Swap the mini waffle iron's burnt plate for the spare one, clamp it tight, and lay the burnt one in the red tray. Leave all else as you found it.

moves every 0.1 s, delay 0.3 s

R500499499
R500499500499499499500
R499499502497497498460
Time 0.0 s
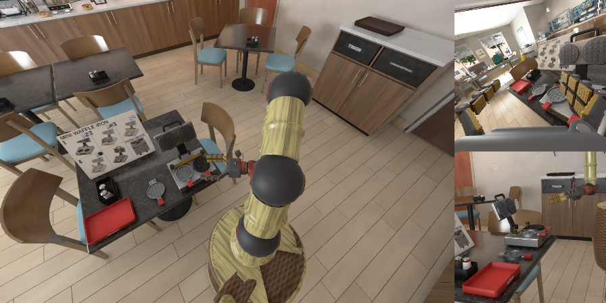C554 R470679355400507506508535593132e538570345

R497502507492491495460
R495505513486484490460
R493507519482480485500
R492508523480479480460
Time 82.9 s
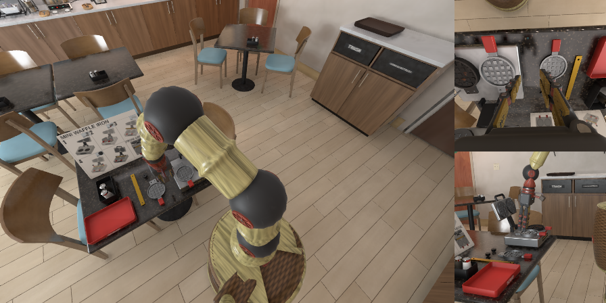C554 R423711360489598516417499444045e480556311

R560495509506500503500
R559496509506500503500
R557496510506500502500
R553497511506501502500
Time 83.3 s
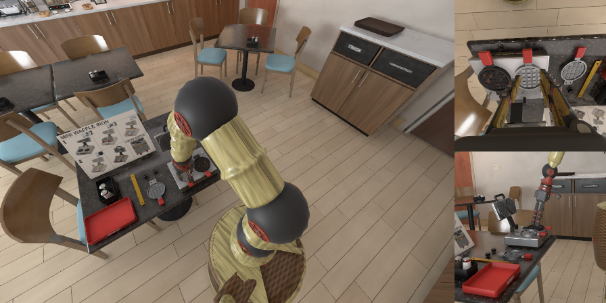C554 R448709363482595524417499444045e495550308

R540501510505501501500
R525505509503500500500
R511506507502500500500
R502503505
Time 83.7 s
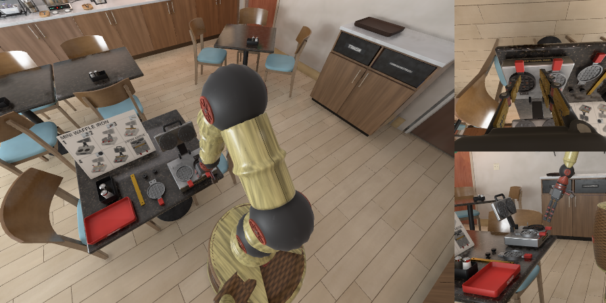C554 R471709366477592532417499444045e505548310

hold
R501498500
hold
hold
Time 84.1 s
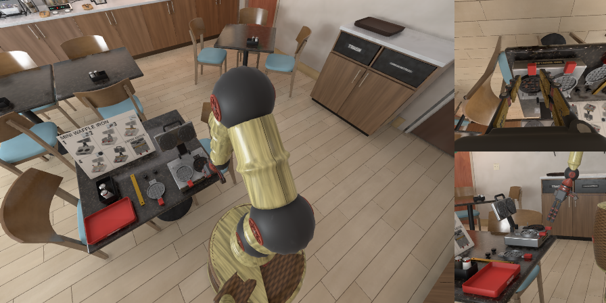C554 R475712368477591534417499444045e505550312

hold
hold
hold
hold
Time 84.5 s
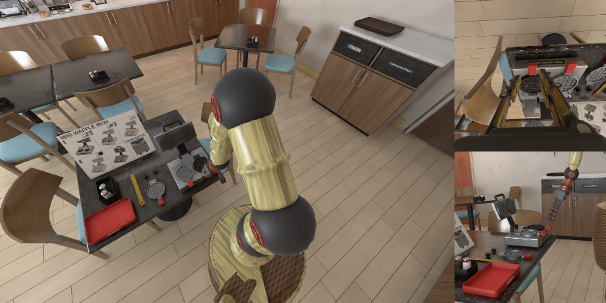C554 R475711369477591534417500444045e505550312

R500500500
R499503500
R496509502
R494515504
R493519505
R494520506
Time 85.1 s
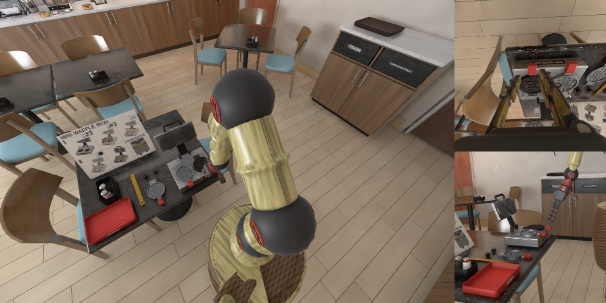C554 R474713369477591534417500444045e504552313

R496516505
R497510503500500500470
R499504501
R500501500
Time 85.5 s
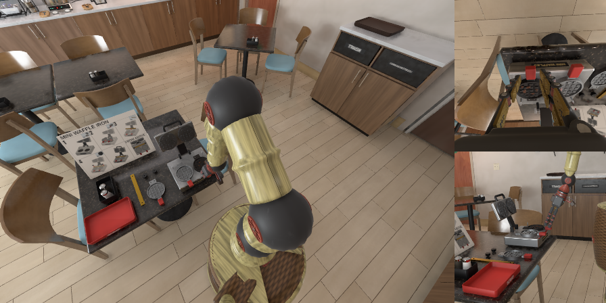C554 R471722372477591534417500444045e501560320

hold
hold
hold
hold
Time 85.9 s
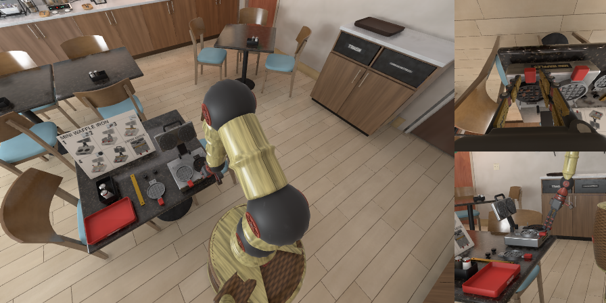C554 R470724372477591533417500444039e500561321

hold
hold
hold
hold
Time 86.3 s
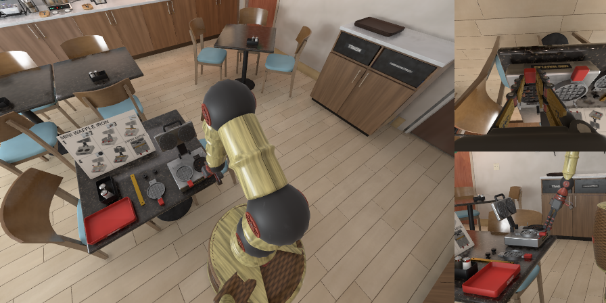C554 R470724372477591534417500444025e500561321

hold
hold
R500496499
R500492499
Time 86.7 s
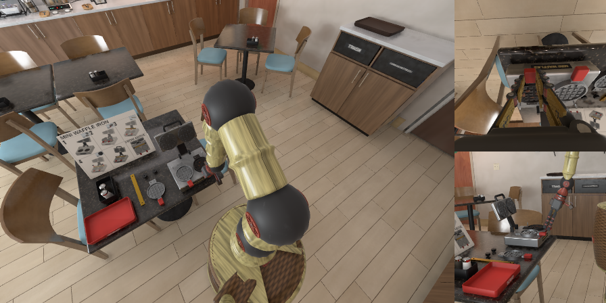C554 R470724372477591534417500444025e500561321

R500483500
R500475499
R495472496501498501500
R487475491501495500500
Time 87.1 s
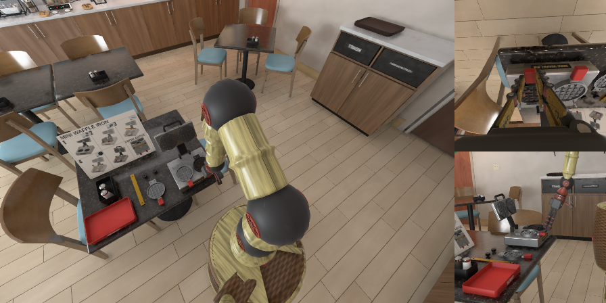C554 R470723372478592533417500444025e501558319

R472483483500490500500
R458491474500485501500
R450496470500483501500
R448498467500482501500
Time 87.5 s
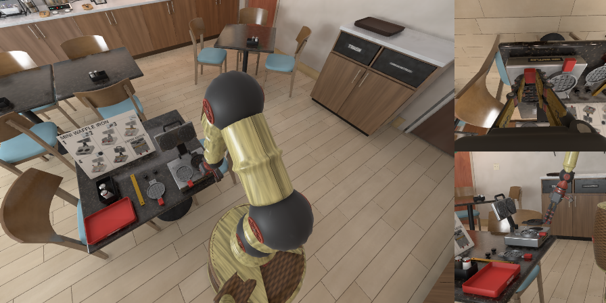C554 R467713370477592533419500441025e501552313

R449498467500482502500
R450498467500482502500
R449499468500481502500
R447500469500480502500
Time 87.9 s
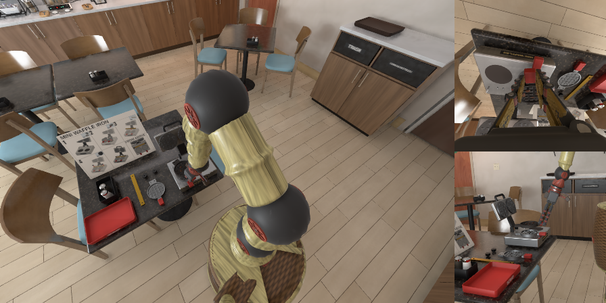C554 R445711357470592525438501422025e491550309

R445503472500478502500
R444505475499476502500
R445507478499476502500
R446508479499476502500
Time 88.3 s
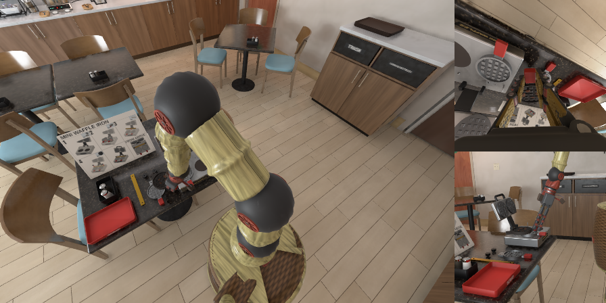C554 R422711344464592516463501407025e476551309

R445506479500476502500
R445506478500476502500
R444506478499476502500
R444506479499476502500
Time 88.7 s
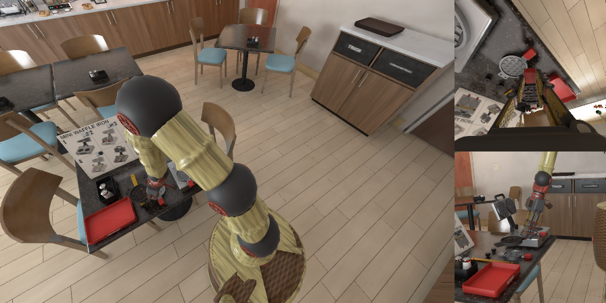C554 R398716334461592501498500400025e459556312

R445506480500476502500
R449507481500478502500
R462510485499484502500
R477511491499490502500
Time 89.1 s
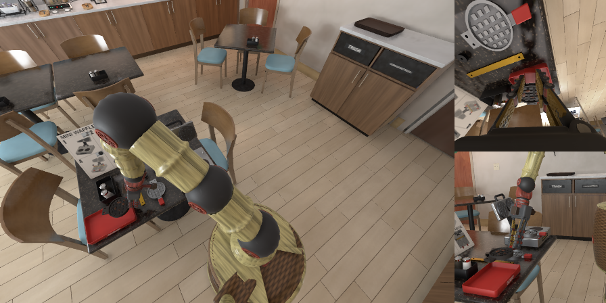C554 R374720325464592486534500406025e446566311

R491508496500495502500
R499504499
hold
R501499500499500501500
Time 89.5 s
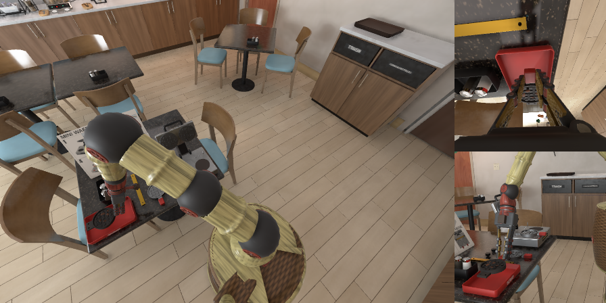C554 R360725320467592479554499416025e439575311

hold
hold
hold
hold
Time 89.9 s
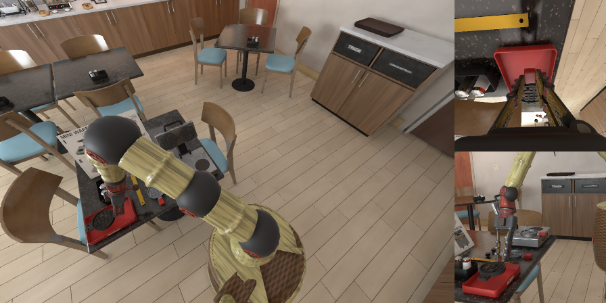C554 R359726320467592478554500416025e438576311

R502497500
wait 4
R502497500
hold
hold
R501499501
R501502502499500502500
R500508503499499502500
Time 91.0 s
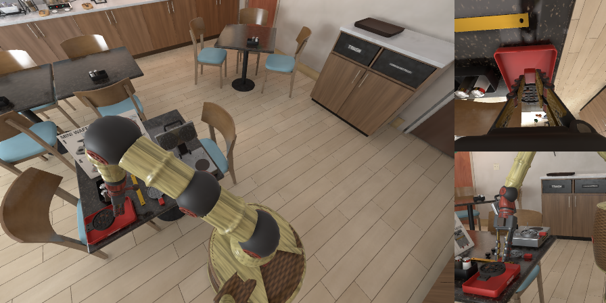C554 R359726320467592478554500416025e438576311

R499514504
R499517504
R500518502500499501500
R501514501
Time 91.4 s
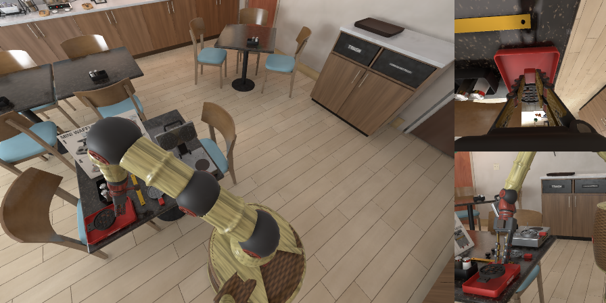C554 R359731321466591477555500417025e436580313

R501510500500500501517
R501504500
R502500500
hold
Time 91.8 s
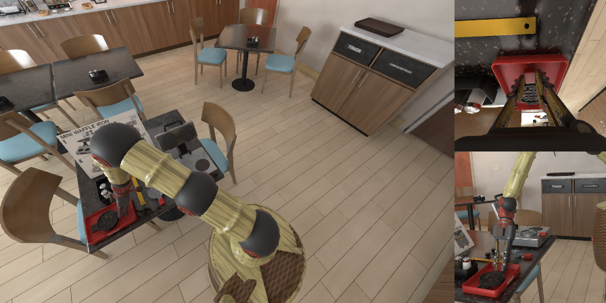C554 R358739322466591477556500417025e433585315

hold
hold
R502500499
hold
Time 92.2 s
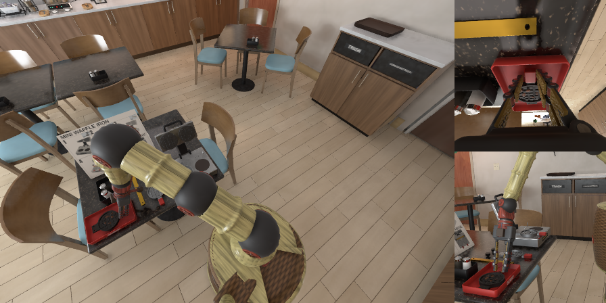C554 R358739322466591477556500417042e433586315

hold
R503497500
R505492501
R508481504
R512470507500501500503
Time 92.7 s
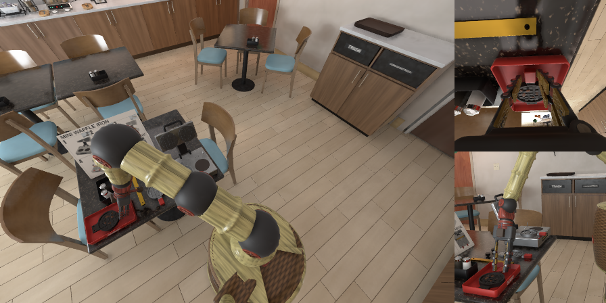C554 R358739322466591477556500417041e433585315

R518467508500505500500
R522471507500510500500
R527481505500519500500
R532489503499528500500
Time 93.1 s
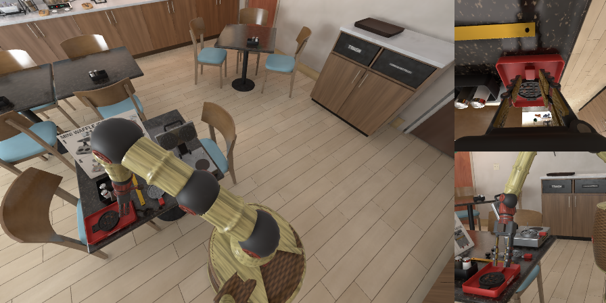C554 R362730324465591478554500416042e440576315

R532495502499530500500
R529497502500527499500
R527498502500525499500
R525498501500522500500
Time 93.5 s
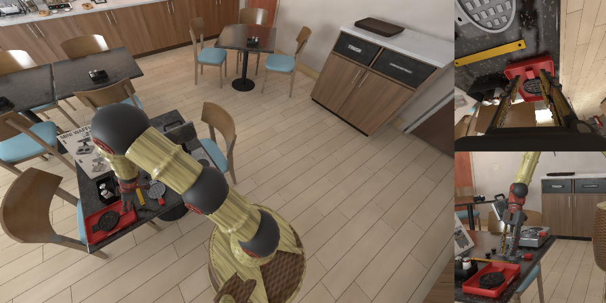C554 R373723326459591490524500403045e447566311

R523498501500519500500
R521498501500518499500
R520498500500518499500
R519498500500517500500
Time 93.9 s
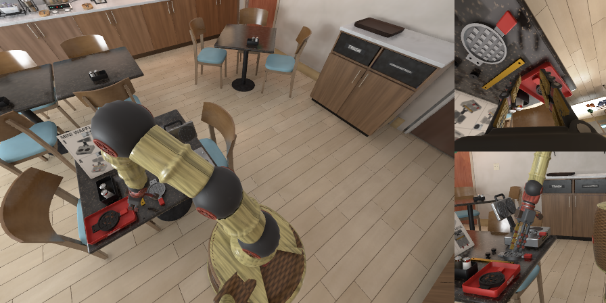C554 R384722327458591504489500401045e454563306

R520498500500517500500
R522499499500518499500
R525500500500521499500
R528500501500523500500
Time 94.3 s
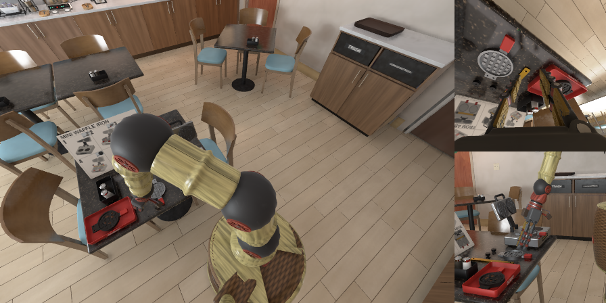C554 R391722328461591515464500407045e469568297

R532500502500528500500
R535500502500532500500
R528504503500527500500
R517510505500518499500
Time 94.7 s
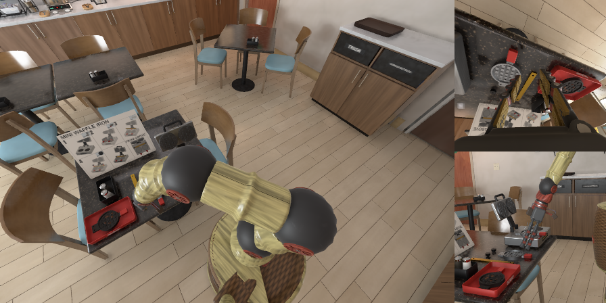C554 R399721328467591524441500419045e490581287

R508511505500509499500
R503506503500503500500
R503501501500501500500
R503499500
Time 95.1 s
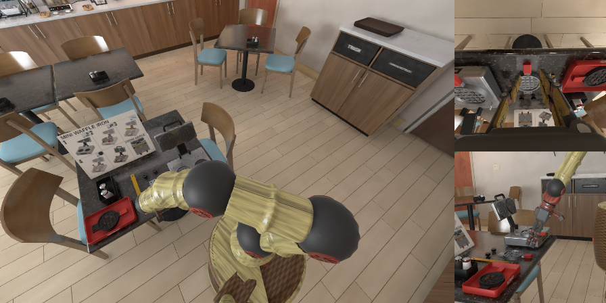C554 R408724330477591534417500445045e490582286

hold
hold
hold
hold
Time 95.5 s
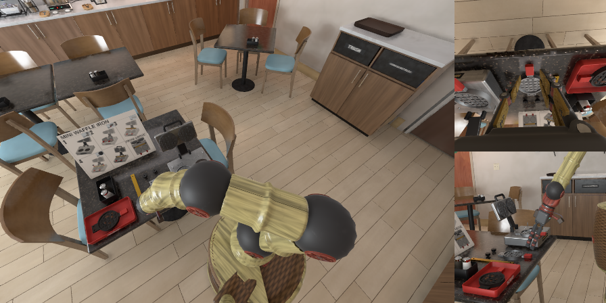C554 R408725331478591535416500446045e489583286

hold
R501500501
R500503502
R498509506500499500500
R496516510
R495521512
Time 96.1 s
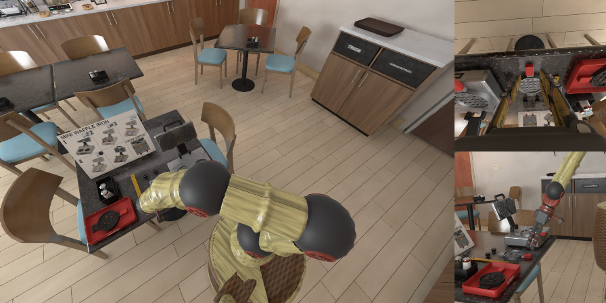C554 R408726331478591535416500446045e488583287

R495521511500499501500
R497517508
R499511505501499501470
R500505502
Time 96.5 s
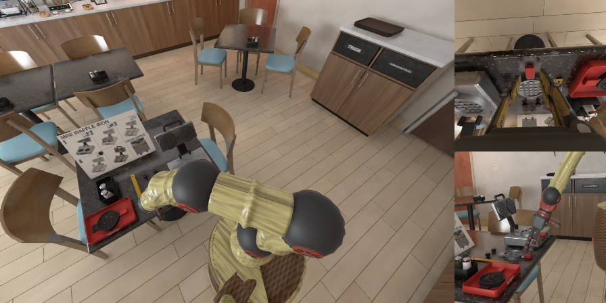C554 R406734335478591534416500445045e481589291

R501502500500500500500
R500499500
hold
hold
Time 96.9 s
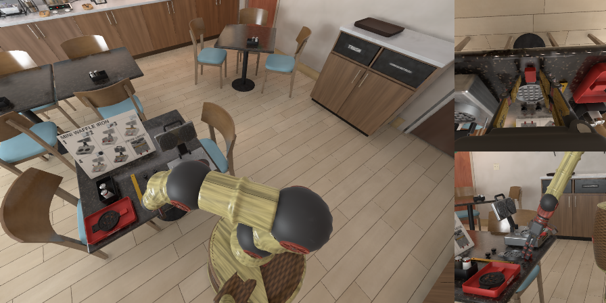C554 R405739337477591535417500444045e479591292

hold
hold
hold
R502496500
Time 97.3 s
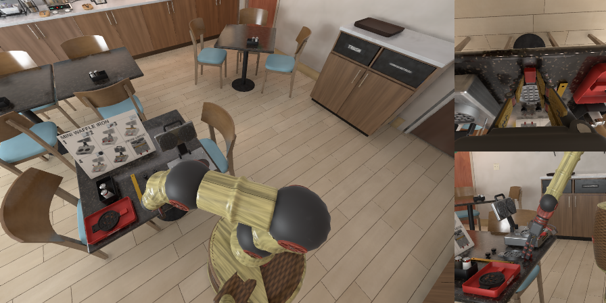C554 R405739337477591534417500444026e479591292

R502491500
R501480500
R502469500
R509460499
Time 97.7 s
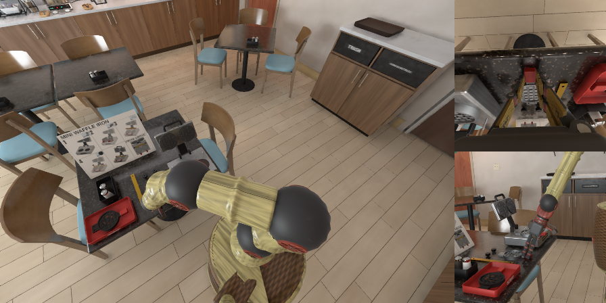C554 R405739337477591534417500444025e479590292

R516456500
R527456503
R537461507
R543472515
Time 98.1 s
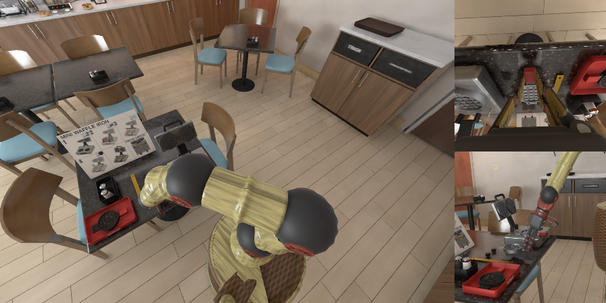C554 R408726337477591534417500444025e486577290

R546483522
R548492529
R549497533
R551499534
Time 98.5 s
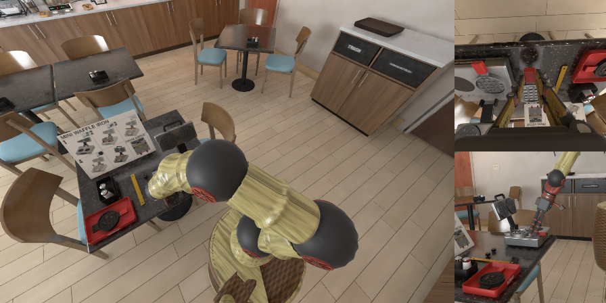C554 R423712341476591533417499444025e498565289

R553499535
R552498534502500499500
R550499534
R547501531
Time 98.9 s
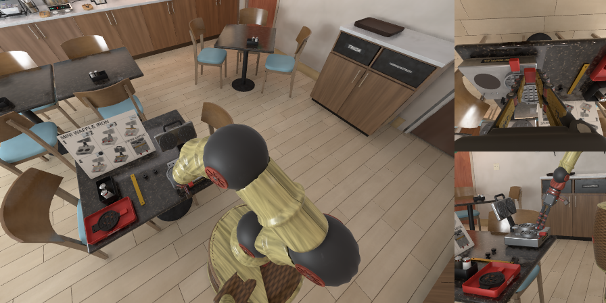C554 R444711355476591533417499444025e504560294

R541503528e509503515
R530508520
R521512513
R510514506
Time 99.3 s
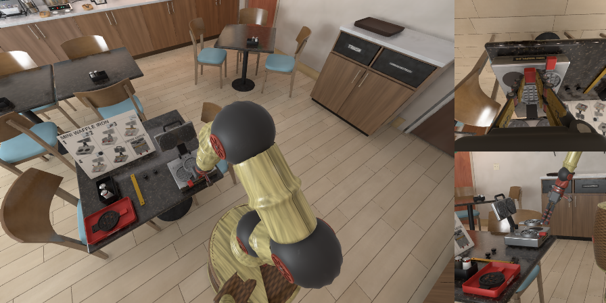C554 R462712366476591533418499443025e505557301

R503513501
R501508499
R501502500
R501499500
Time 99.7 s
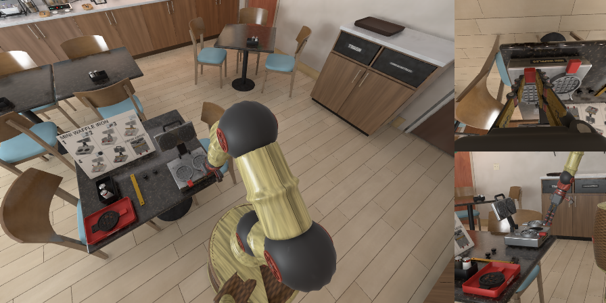C554 R470718372477592533417500444025e508564304

hold
hold
hold
hold
